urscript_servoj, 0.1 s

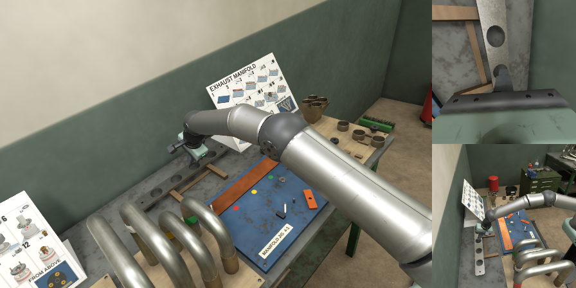R joints 1 64 -3 48 6 41 84, 846 -28 62, 45 1 -89, 89 1 45, 0. Torso joints 535. Base. Camera 137 336 675, 67 -47 -58, -66 -74 -16
servoj([0.0233, 1.1189, -0.0500, 0.8366, 0.1068, 0.7234, 1.4588])
rq_move(255)
set_torso([0.535])
set_base([0.000, 0.000, 0.0000])

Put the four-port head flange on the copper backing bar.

servoj([-0.0052, 1.2335, -0.0617, 0.6519, 0.1100, 0.7003, 1.4941])
